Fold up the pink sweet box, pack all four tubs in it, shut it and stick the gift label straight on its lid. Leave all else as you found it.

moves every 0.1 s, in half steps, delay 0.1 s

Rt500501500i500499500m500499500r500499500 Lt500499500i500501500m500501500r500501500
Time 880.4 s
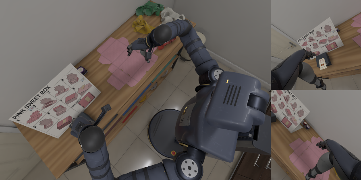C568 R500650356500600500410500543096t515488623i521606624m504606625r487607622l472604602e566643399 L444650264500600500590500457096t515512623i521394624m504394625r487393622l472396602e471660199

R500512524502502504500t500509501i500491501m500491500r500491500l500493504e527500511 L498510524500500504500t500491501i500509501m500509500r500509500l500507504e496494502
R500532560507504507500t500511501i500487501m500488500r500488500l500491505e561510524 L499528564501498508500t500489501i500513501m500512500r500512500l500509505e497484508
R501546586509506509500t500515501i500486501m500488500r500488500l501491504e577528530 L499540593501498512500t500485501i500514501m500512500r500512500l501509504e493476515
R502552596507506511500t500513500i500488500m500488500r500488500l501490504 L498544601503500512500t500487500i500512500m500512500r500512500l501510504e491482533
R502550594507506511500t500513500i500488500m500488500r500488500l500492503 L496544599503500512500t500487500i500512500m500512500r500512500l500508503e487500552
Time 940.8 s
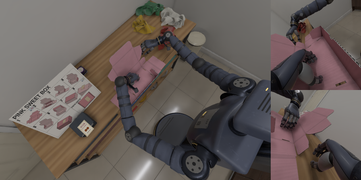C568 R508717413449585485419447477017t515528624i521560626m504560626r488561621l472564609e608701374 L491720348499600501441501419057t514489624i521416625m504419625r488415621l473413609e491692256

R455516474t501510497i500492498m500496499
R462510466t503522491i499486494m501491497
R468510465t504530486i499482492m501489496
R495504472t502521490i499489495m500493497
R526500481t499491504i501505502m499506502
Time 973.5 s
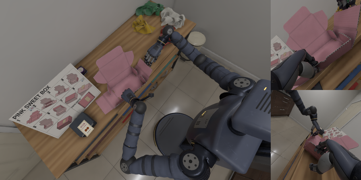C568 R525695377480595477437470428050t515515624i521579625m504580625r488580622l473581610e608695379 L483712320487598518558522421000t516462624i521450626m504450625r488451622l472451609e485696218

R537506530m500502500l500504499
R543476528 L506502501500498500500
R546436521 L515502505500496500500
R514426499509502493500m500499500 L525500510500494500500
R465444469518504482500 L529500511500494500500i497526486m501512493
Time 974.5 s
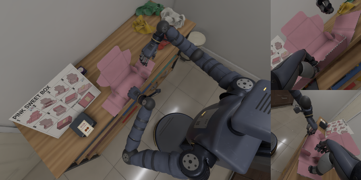C568 R516684370499600498430498428060t515509624i521584625m504584625r488585622l473587609e597681380 L494712325486598517565522427000t517461624i521449626m504451625r488454621l472451609e488700228

R435564438 L538500516498492500500
R457552456 L536500514500492500500
R484524482 L534500515500492500500
R498502498 L529500513500494500500i497529484r500502499
L525500511500496500500
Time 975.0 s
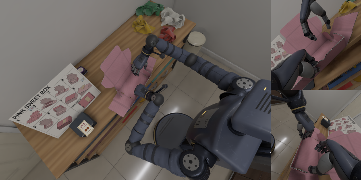C568 R505695359501600501430501429060t515509624i521584625m504584625r488585622l473587609e587684373 L503712329484598515570522433000t517461624i521448626m504451625r488454620l472451609e491702239

L515502507
hold
L500500500
hold
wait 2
R511524487491494489500
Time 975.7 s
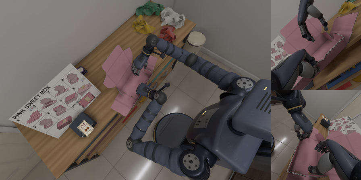C568 R505695360500600500430501429060t515509624i521584625m504584625r488585622l473587609e587684373 L506712330484598515571522434000t517461624i521449626m504452625r488455620l472451609e492703243

R522550476482488480500
R523568473480488478500
R522570480484490484500 Lt502460476
R518574484491494491500
R515572490498500496500
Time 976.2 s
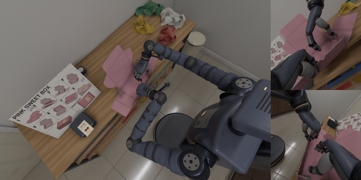C568 R510707354514598489436501423060t515509624i521584625m504584625r488585622l473587609e587690370 L506712330484598515571522433000t517461624i521449626m504452625r488455620l472451609e492703243

R519548490500506498500
R525518489500514500500
R527502489500524502500
R523500492500528500500 L500502500500498500500
R501496506500518500500
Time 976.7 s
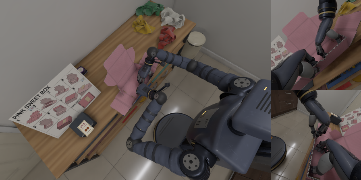C568 R515718351515598486429501430059t514510624i521584625m504584625r488585622l473587609e596699370 L506712330484598515571522433000t516461624i521449626m504451625r488453621l472451609e492703243

R472494523502506502500t502499500
R457494531509496509500t501499500 L498502500
R457498529516490514500
R458498526520488518500
R462502524520488516500
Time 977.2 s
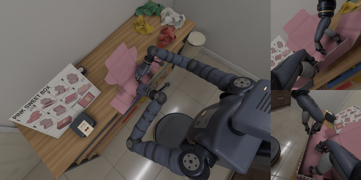C568 R509717357508599491426500433060t515509624i521584625m504584625r488585622l473587609e594697370 L506712330484598515572522434000t516461624i521449626m504451625r487452621l472451609e493703243

R475514515513492511500
R491528507
R500536502
R502534500
R502532502
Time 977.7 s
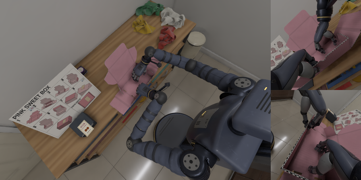C568 R503720360500600501430500429059t515509624i521583625m504584625r488585622l473587609e592696369 L506712330484598515572522434000t516461624i521449626m504451625r487452621l472451609e493703243

R502532502
Ri501502501
Rm500502501
Rt500501501 Lt501468484i498522489m501509495r501504498
Ri501503501 Lt500489496i499508497m500503498r500501499
L496502502t500501500i500499500m500499500r500499500l500499500
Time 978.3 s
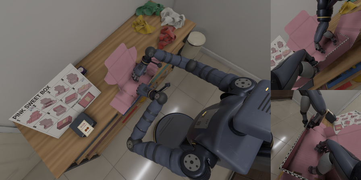C568 R503720360499600500430499429059t515509624i521583625m504583625r488585622l473587609e592697369 L506712330484597515572522434000t516461624i521449626m505450625r488452621l472451609e493703243

Rm500503501 Lt500502500i500498500m499498500r500498500l500497500
Ri500504500 Lt500503500i500496500m500497500r500496500l500496500
Lt500503500i500496500m500496500r500495500l500495500
Rt499501500 Lt499511500i500484500m500486500r500484500l500485500
Lt499510500i500487500m500487500r500486500l500487500
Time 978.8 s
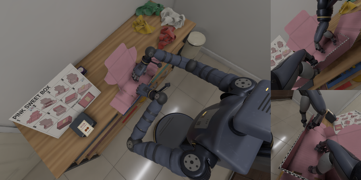C568 R503720360499600501430500429059t515509625i521583625m504584625r488585622l473587609e592696369 L506712330484597515572522434004t516465624i521446626m504447625r487448621l473447609e493703243

Ri501504500 Lt499505500i500491499r500488500l500491500
Ll500494500
Ri501505500 Lt500499500
Rm501503501
hold
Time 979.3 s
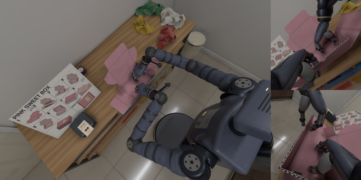C568 R503720360499600501430500429059t515509625i521583625m504584625r488585622l473587609e592697369 L506712330484597515572522434024t515473624i521434625m504434625r487433621l472432610e493703243

Rt499500499
L496498500498502500500
Rm500503501 L499468492498508500500
L502440480500516498500
L497444472498526498500
Rt499500501i500505501 L491466467498534498500e473474449
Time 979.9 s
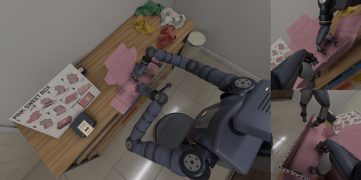C568 R503720360498600500430499429060t515509624i521584625m504585625r488585622l473587609e592697369 L507705327485598516568522430024t515473624i521434625m504434625r487433621l472431610e491700242

L488482463498538498500e475480428
L490492457498538498500e480484418
L493502450498538498500
Ri500506500 L494510442498538498500
L494516438498538498500
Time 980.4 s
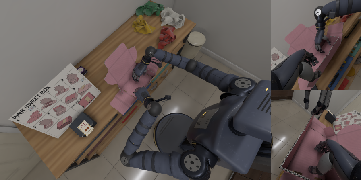C568 R504720360498600500430499429060t515510624i521584626m504585626r488585622l473587609e592697369 L506699316491598518541520411024t515473624i521434625m504434625r487433621l472431610e485695224

Rm500502500 L495520436498536498500
Ri500506499 L496520438498536496500
L494520440498538496500
Rm500501500 L495526446498538498500
Ri501506500 L496540456498536500500
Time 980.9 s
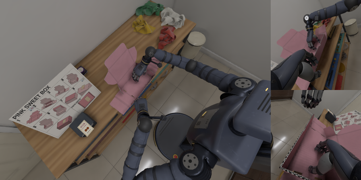C568 R504720360499600501430500429060t515510624i521584625m504585625r488585622l473587609e592697369 L506703299498598518508518402024t515473624i521434625m504434625r487433621l472431610e487689194

L494562479498536498500
Rm500501501 L492576499498534498500
Rm500500501 L493554507500522498500
L496522504
Rm499500501
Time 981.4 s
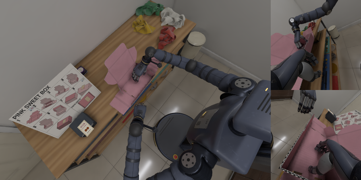C568 R503720360499600501430500429060t515509624i521584625m504585625r488585622l473587609e592697369 L506717293504598517479518404024t515473624i521434625m504434625r487433621l472431610e491687184

hold
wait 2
L494504505
L493504507
L493504507
hold
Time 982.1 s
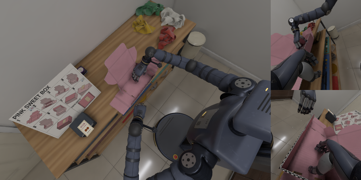C568 R503720360499600501430500429061t515509624i521585625m504585625r488585622l473587609e592697369 L506718293504598517479518404024t515473624i521434625m504434625r487433621l472431610e491687184

Rm500500502
hold
Ri501505501 L496504504t500496500i500503500m500504500r500504500l500505500
L493514507t500495500i500509500m500505500l500506500
Rt500505500i500498500m500500501 L485522510498502500500t500495500r500505500
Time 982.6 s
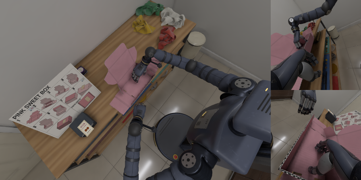C568 R503720360499600501430500429064t515508624i522589626m504583625r488585622l473587609e592697369 L505718294504598518479518404021t515471624i521435625m504436625r487435621l472434610e491687184

Rt501511500i499493500m500498500 L466512518496504500500t500496500i500504500m500505500r500505500l500505500
Rt501519498i499489499m500496499 L445496528496504500500t500496500i500502500m500504500r500505500
Rt502523497i499487499m500495499 L435488535494504501500t500496500i500501500r500504500
Rt501522498i499488500 L438488539492504503500t500492498i500505499m500501499
Rt501513499i500489500m500499500 L442492546490502503500t501483494i500510497m500504498
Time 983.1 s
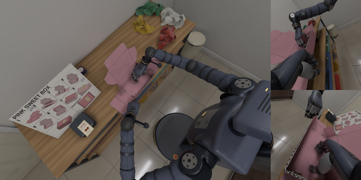C568 R503720360499600501430500429052t515517624i521587625m504580624r488585622l473587609e592697369 L494718299504599514476514404008t515465624i521442625m505442625r487442621l473440609e489690191

Rt500501501i500491501m500502501 L445496552490500503500t502480492i499512496m500506498
Rt500494501i500493500m500503501 L452496557490500503500t501487495i499507498m500504499
Rt500492501i500495500 L460494560490500503500t500508503i500496501m499497501
Rt500491501i500496500m500503500 L481494566492500503500m499495502
Rt500490501i500497500 L501498568492500503500m499495502
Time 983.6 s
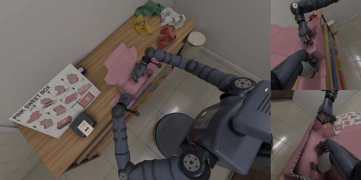C568 R503720359499600500430499429045t515523623i521585625m504580625r488585622l473587609e592697369 L482716312501600505475505403000t515457622i521445625m504445624r487442621l472440610e484691210

Ri500498500 L525500564492502501500m500496502
Rt500489501 L540502556494504501500m500499500
L547504543496504502500m500501500
Ri500499501m500502501 L547506531498506502500
L544508522500506500500
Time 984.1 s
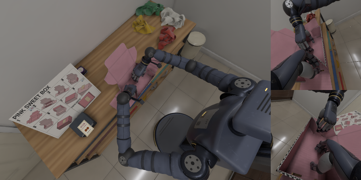C568 R503720359499600500430499429046t515522623i521585625m504582624r488585622l473587609e591697369 L491716326500600500472500404006t515463624i521443625m504442626r487442621l472440610e483691227

Rt500489502 L540510514500506500500i500499501
L523508508
L506504503
Rt500490501
L494498503
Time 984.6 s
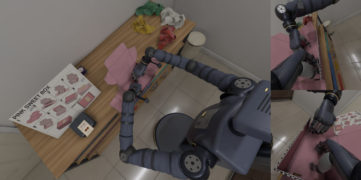C568 R503720359499600500430499429048t515521623i521585625m504582625r488585622l473587609e592697369 L498717327500600500468500405006t515463624i521443626m504443626r487442621l472440610e484693231

L478474504506500497500e491482493
L462444504512500495500e487474487
Re508504503 L463426496514496495500
L473424487512494495500i500500499
L459444474514494495500
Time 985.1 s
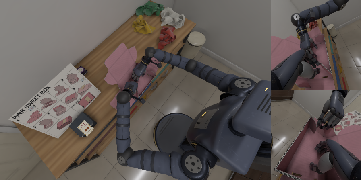C568 R503720359499600500430499429049t516520623i521585625m504582625r488585622l473587609e592697370 L492704327502600509470509405006t515463624i521442626m504443626r487442621l472440610e482689228

L438470464519494494500
L424488460521494494500
L426492461521496494500
L451496477514498495500
hold
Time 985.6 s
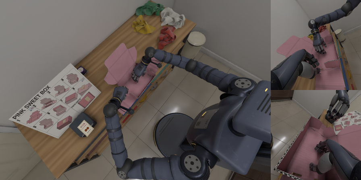C568 R503720359498600500430499429050t516519623i521585625m504582625r488585622l473587609e592696370 L476696317506596526476527407006t515463624i521442625m504443626r487442621l472440610e482688214

hold
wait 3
L498504504
hold
L499504506
hold
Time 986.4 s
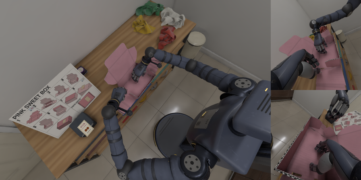C568 R503720359498600500430499429050t516519623i521585625m504582625r488585622l473587609e592696370 L476696317507596527476528407006t515463624i521442625m504443626r487442621l472440610e482689213

hold
hold
L468510503508496499500
L440518504518494496500
L426524504521492494500
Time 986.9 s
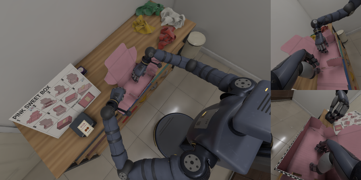C568 R503720359498600500430499429050t515519623i521585625m504583625r488585622l473587609e592696370 L472697317507595531478532408006t515463624i521442625m504443626r487442621l472440610e483689212

L430528507519492494500
L449542511516494496500
L470556517510496499500
L488568517504498500500
L502566518
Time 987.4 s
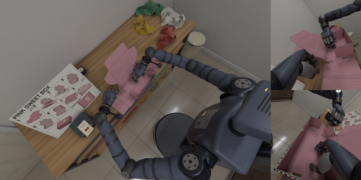C568 R503720359498600500430499429050t516519623i521585625m504582625r488585622l473587609e592696370 L459707319508589545483545412006t515463624i521442625m504443626r487442621l472440610e486696212

L528544519496494500500
L548518519492488501500
L556504518488480501500
L552502521484474502500
L543500528486470501500
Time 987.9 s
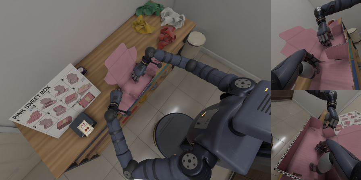C568 R503720359498600500430499429050t516519623i521585625m504582625r488585622l473587609e592696370 L469715323503592539493539408006t515463624i521442625m504443626r487442621l472440610e489700211

L535498533488468499500
L530500537490466499500
L526504542492466499500i500500501e503512546
L523506546494464499500
L519508548496466498500
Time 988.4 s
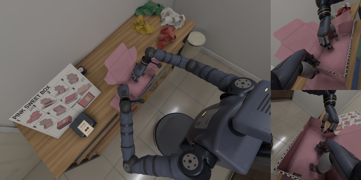C568 R503720359498600500430499429050t516519623i521585625m504582625r488585622l473587609e592696370 L478715331493595530521531407006t515463624i521442626m504443626r487442621l472440610e488701218

L515510547498470500500
L509512545500474500500
L505512546500476500500
L502512542498480500500m501499499
L499508528498488500500
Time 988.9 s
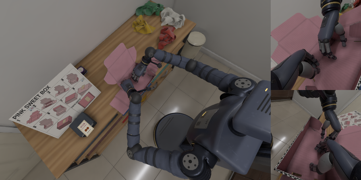C568 R503720359498600500430499429050t516518623i521585625m504582625r488585622l473587609e592696370 L481717343486595526544530415006t515463624i521442626m504443625r487442621l472440610e493707233

L497506512m501499500
hold
L498498496m500499501
L497470474495504494500
L497438448491506489500
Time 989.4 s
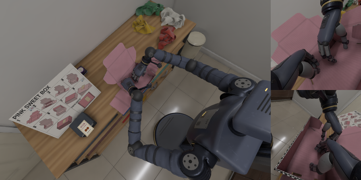C568 R503720359498600500430499429050t516519623i521585625m504583625r488585622l473587609e592696370 L482716344486596525547529417006t515463624i521442626m505443625r487442621l472440610e494707237

L494416440496502478500
L493414448501496470500
L488440465508492465500
L486470477512492465500
L484488482514492464500
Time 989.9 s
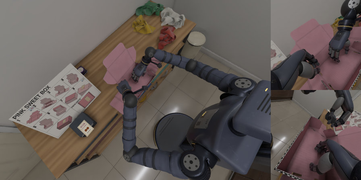C568 R503720359498600500430499429050t516519623i521585625m504583625r488585622l473587609e592696370 L481697330508596528554519418006t515463624i521442626m505442625r487442621l472440610e488700231

L482490484516492464500
L480490484517492466500
L482492486517492466500
L484492486517492466500
L484494486517492466500
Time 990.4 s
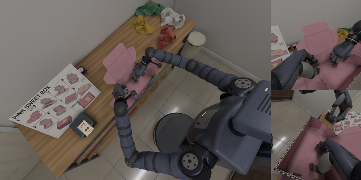C568 R503720359498600500430499429050t516518623i521585625m504583625r488585622l473587609e592696370 L478693326534583543565513425006t515463624i521442626m505442625r487442621l472440610e490704224

L485500487519490468500
L487508491523490470500
L491514495523490470500
L491514495523490470500
L491514495523490471500
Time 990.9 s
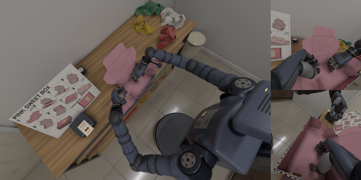C568 R503720359498600500430499429050t516518623i521585625m504583625r488585622l473587609e592696370 L476693323551560562574507433006t515463624i521442626m505442625r487442621l472440610e496712217

L491514495523490471500
L491514495523492470500
L491514495521492472500
L494510499514494482500
hold
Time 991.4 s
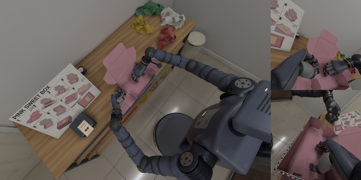C568 R503720359498600500430499429050t516518623i521585625m504582625r488585622l473587609e592696370 L475695321557532576580500440006t515463624i521442626m505442625r487442621l472440610e506721214

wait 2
Lt500502500i500498500m499501500
L496504504t499512502i499486502m500507494r501504497l501501499
Lt499529503i497469502m501516475r502516483l504511493
Lt500541500i496459499m502515459r503521464l508522476
Lt501538497i495465496m502506459r502513453l507521459
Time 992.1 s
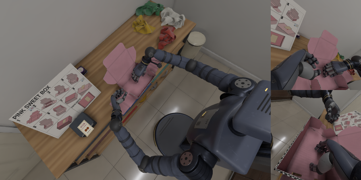C568 R503720359498600500430499429050t516518623i521585625m504583625r488585622l473587609e592696370 L475695321557531576580500440020t514474626i520429628m505451617r489448617l474443608e508722214

Lm501500475r500502463l502509463
Lr500495483l500500476
Lm500499496r500498494l499497490
hold
Ll500499497
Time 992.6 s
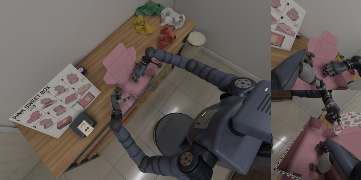C568 R503720359498600500430499429050t516518623i521585625m504583625r488585622l473587609e592696370 L475695321557531576580500440070t515512623i515396624m506458576r490459568l479461563e508722214

Lr500500499l500500498
hold
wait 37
L496514524505500487500
L496524543510498475500
L498530544509498473500
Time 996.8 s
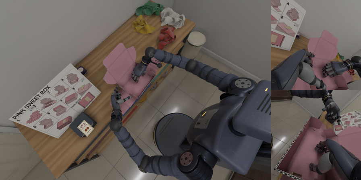C568 R503720359498600500430499429050t515518623i521585625m504582625r488585622l473587609e592696370 L475695322558528577580498440071t515512623i515396624m506457574r490460566l479461560e508723215

L500528536508498479500
L502528522505500487500
L505526510
L504522504
L504516502
